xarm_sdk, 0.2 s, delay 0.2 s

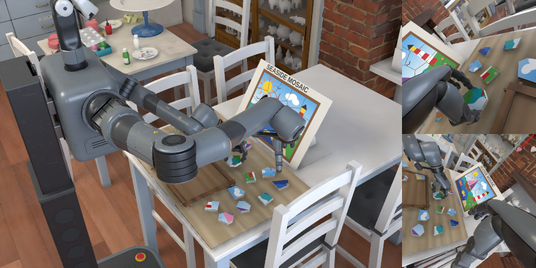R 522 -363 1016, 0 0 -100, 62 78 0, 96, tips 17 -13 122, 29 106 123, 6 107 125, -18 107 121. L 538 -64 791, 2 -1 -100, -88 48 -2, 29, tips 16 -15 124, 26 -77 125, 6 -44 68, -13 -40 60. Base. Camera -150 -1223 1903, 35 73 -59, 88 -47 -6
right.set_servo_cartesian([521.8, -363.5, 1015.6, -180.0, -0.3, 141.7])
right.set_gripper_position(850)
right.move_thumb(17.0, -12.7, 121.9)
right.move_index(29.1, 106.0, 123.5)
right.move_middle(5.6, 107.0, 124.6)
right.move_ring(-18.0, 106.9, 121.1)
left.set_servo_cartesian([538.3, -63.7, 791.4, -178.9, 0.1, -118.5])
left.set_gripper_position(256)
left.move_thumb(16.4, -15.2, 123.6)
left.move_index(26.3, -77.4, 124.8)
left.move_middle(5.6, -43.8, 67.9)
left.move_ring(-13.2, -40.2, 60.4)
base.move(0.0, 0.0, 0.0)

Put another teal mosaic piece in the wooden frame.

right.set_servo_cartesian([521.7, -363.4, 1015.7, -180.0, -0.3, 141.7])
right.move_thumb(16.8, -12.7, 121.9)
right.move_ring(-18.0, 106.8, 121.1)
left.set_servo_cartesian([492.5, -63.0, 791.5, -179.1, -0.4, -153.4])
left.set_gripper_position(128)
left.move_thumb(17.7, -21.9, 122.6)
left.move_index(26.3, -71.4, 124.2)
left.move_middle(5.6, -43.8, 66.1)
left.move_ring(-13.2, -41.0, 59.0)
